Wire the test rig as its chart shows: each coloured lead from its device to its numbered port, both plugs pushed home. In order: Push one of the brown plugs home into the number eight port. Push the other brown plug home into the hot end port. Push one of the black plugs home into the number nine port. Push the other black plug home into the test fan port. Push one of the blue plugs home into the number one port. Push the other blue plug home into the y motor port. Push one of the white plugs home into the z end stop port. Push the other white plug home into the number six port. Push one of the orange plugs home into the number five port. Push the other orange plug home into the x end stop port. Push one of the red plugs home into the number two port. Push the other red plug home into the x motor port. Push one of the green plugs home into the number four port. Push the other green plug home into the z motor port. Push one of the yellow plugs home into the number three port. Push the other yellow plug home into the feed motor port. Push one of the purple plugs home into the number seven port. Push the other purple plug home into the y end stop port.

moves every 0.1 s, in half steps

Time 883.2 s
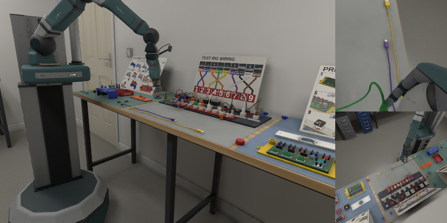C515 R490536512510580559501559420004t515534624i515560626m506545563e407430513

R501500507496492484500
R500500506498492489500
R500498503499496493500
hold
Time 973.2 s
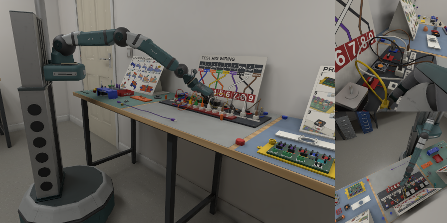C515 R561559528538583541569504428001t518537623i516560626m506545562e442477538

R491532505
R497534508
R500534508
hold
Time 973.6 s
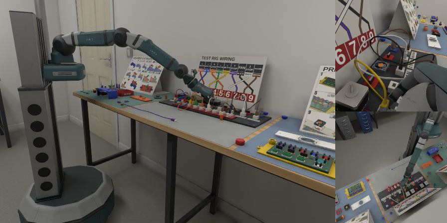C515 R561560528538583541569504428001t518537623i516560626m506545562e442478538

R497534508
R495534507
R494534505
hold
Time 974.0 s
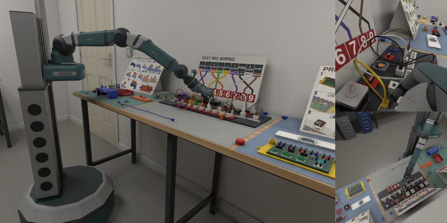C515 R561560528538583541569503428001t518537623i516560626m506545562e442478538

hold
R497522506
R498514504
R500512506
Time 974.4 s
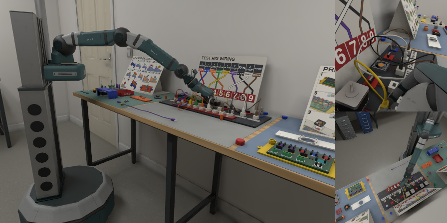C515 R561560528537583541569504428001t518537623i516560626m506545562e442477538

hold
R498514504
hold
R498512504
R498508504t501524489i506471486m500500502
R498504504t499506498i502490496m500499507
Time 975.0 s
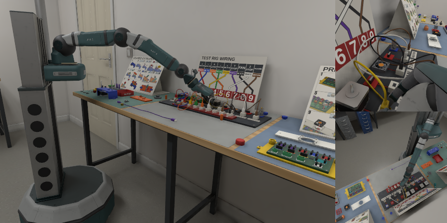C515 R561560529537584541569504428001t517537623i515561626m507545563e442477538

R498502504t498493501i500504499m500500507
Rt498491501i500505499m500499509
Rt498491501i499505500
R499498499t499495501i499504500
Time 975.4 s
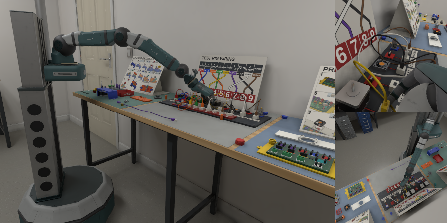C515 R561560529536584541569505428011t515529624i515565625m507543573e442477538

R492476491500502500500t500499500i500501500
R484450482
R481428479500504500500i500499500
R482420481
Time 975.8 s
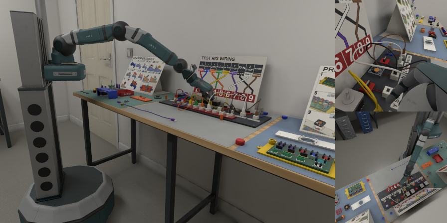C515 R559552526537584540568505427012t515528624i515566625m507543574e440468537

R488428487
R490444493
R494470497
R499490499501500501500
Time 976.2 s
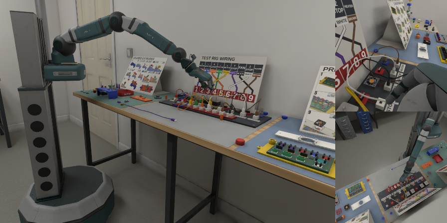C515 R556540524537584540567505426012t515528624i515566625m507543574e437459537

hold
hold
R505522506i500499500
R511544512500498500500t501508498i501492498m500500499
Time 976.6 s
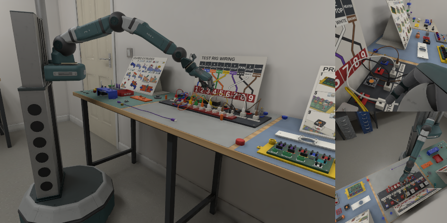C515 R557541524537584540567506426012t515528624i515566625m507543574e437460537

R516558518t500503500i500497500m500500501
R518552519500496500500t501511497i502489497m500500499
R516542518t499498501i499502501m500500501
R514530515t500507498i501493498m500500499
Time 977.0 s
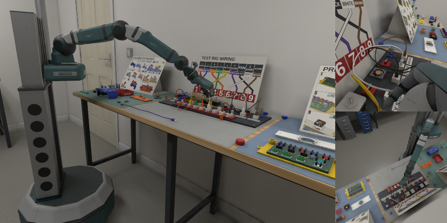C515 R560552528536584541569506428000t516536623i516558624m507543573e440470538

R508516509t499495501i499505501m500500501
R503506503i499504501
R500500500499500499500t500495502
hold
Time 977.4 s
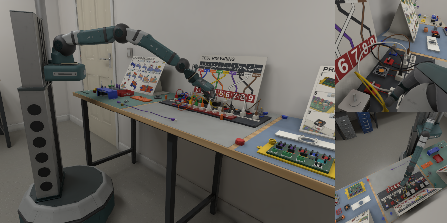C515 R561554529536584541569506428006t515531624i515562625m507543574e441473538

hold
Rt500506500i500496500
hold
Rt500506500i501495500
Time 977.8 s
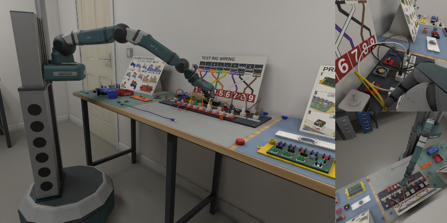C515 R561554529536584541569505428001t515536624i516559625m507543574e441472538

Rt500505500i501495500
Rt500504500i501495500
Rt500505500i501495500
R500502500t500505500i501495500
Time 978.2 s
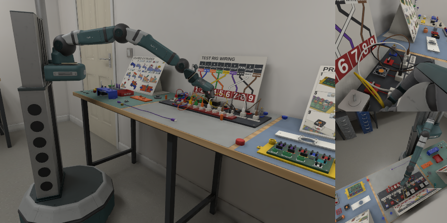C515 R561554529536584541569505428000t515539625i516555626m507543574e441472538

R500510500t500506499i501494499
R501520499t500507499i501493498
R500528500t500505499i500496499
R494536500t500508497i501491497m500500499
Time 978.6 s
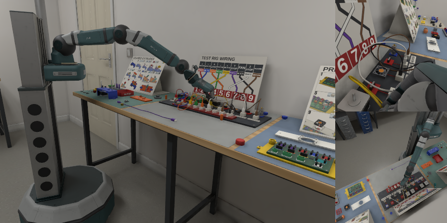C515 R562555529537583541569504428000t516540626i517554626m507543574e441474538

R492542500t500512495i501487495m500500497
R492546500t500514495i501486495
R489556500i502487495m500500497
R486564499m500500497
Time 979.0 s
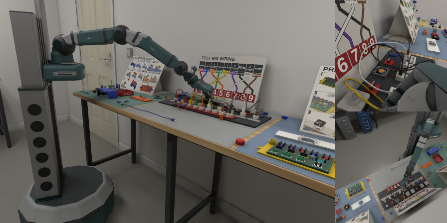C515 R561556529539583540569502428000t516539625i517552626m507543571e441475538

R487566501m500500497
R490562501m500500497
R494548503m500500497
R497534503m500500497
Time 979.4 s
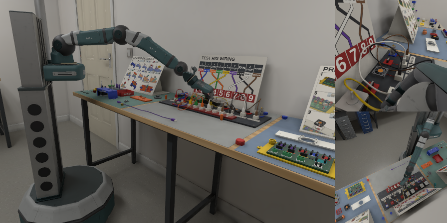C515 R561556528539583540569503428000t516539626i519551625m507544567e441475538

R501520504m500500497
R503510503m500500497
R503508500m500501498
Rm500501498
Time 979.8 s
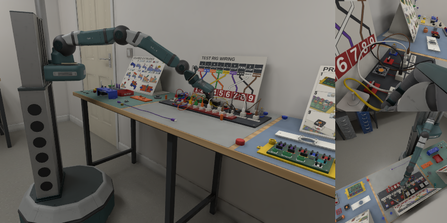C515 R562555529537584541569505428000t516538626i518551625m507544564e441475538

Rm500501499
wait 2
R500508500t500512496i500492497m500500501
R500502500t500503498i499501499m500499505
R500502500t500494499i498509500m499501508
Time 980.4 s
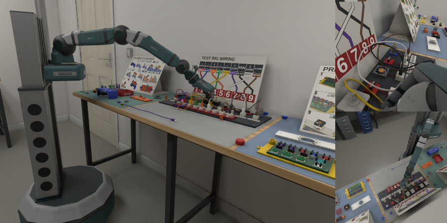C515 R562555529536584541569505428000t514538625i517552625m507544566e441475538

Rt500492499i498511500m500499509
R493490493t501492499i498512500
R486468485500502500500t500495500i499506500m500499504
R482448481500504500500t500499500i500502500
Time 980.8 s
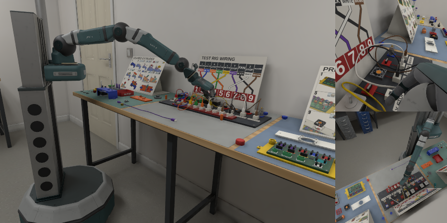C515 R560551527537584540568505427008t515530624i515564625m506543574e441471538

R481440479
R485444484500502500500
R488454490500502500500
R493472495
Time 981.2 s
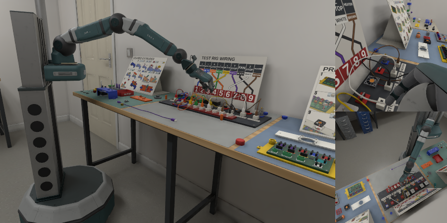C515 R557541524537584540567505426008t515531624i516563625m506543575e437461536

R497486497
hold
hold
R484500504494494503500t500499500
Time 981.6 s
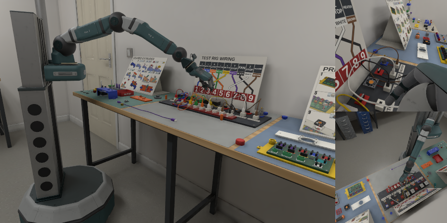C515 R557540524537584540567505426008t515531624i516563625m506543575e437459536

R467498506487486507500
R450494508480478508500
R442494510477474510500
R437496512475472512500
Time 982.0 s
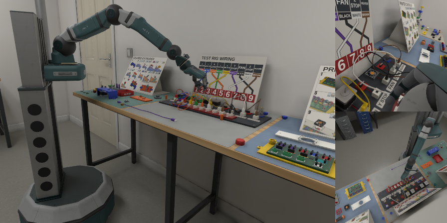C515 R546539525527591532578499437009t515530624i516563625m506543575e433450537

R434496512475472512500
R434496512475472512500
R436494513475470512500
R436494513475470512500
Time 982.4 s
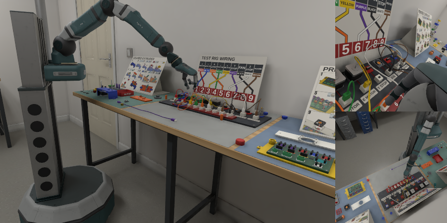C515 R532538526515597519589495455009t515530624i516563625m506543575e427440538

R436496513477470513500
R433498513477470513500
R436496513478470512500
R436496513478468512500
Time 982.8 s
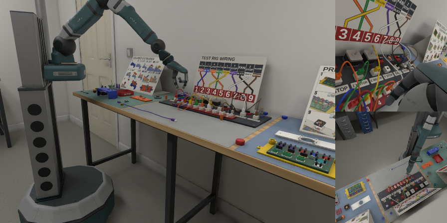C515 R518538528505600505597497476009t515530624i516563625m506543575e420432540

R436496513478468512500
R434498514478468512500
R434498512480468511500
R434498512480468511500
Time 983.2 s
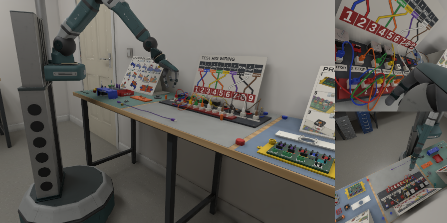C515 R504537529498599489600502499009t515530624i516563625m506543575e414425542

R434496512480468511500
R436496513480468511500
R434498512480466511500
R434498512480466511500
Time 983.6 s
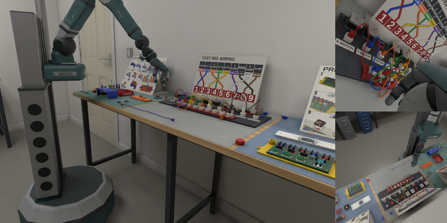C515 R491537531496596474597509521009t515530624i516563625m506543575e406419544

R434498512480466511500
R434498512481468509500
R434498512483468511500
R439498510484470509500
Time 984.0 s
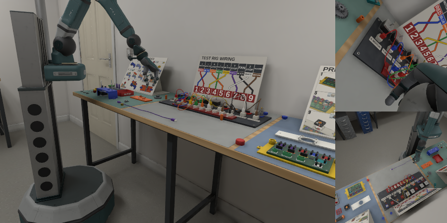C515 R477536533498592460589520541009t515530624i516563625m506543575e399414545

R443498509486472508500
R454500507487476507500
R466500504490480507500
R481500504
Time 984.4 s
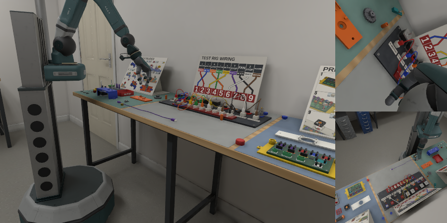C515 R469536533502588453580527553009t515530624i516563625m506543575e393411547

hold
R500500500500500500500
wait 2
B496500493
B489500480
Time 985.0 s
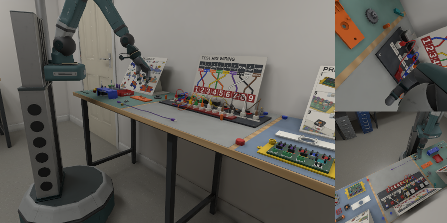C515 R468536533502588452580527553009t515530624i516563625m506543575e392411546

R497498497 B480501463
B473501448
B467502437
R500500500 B463502429
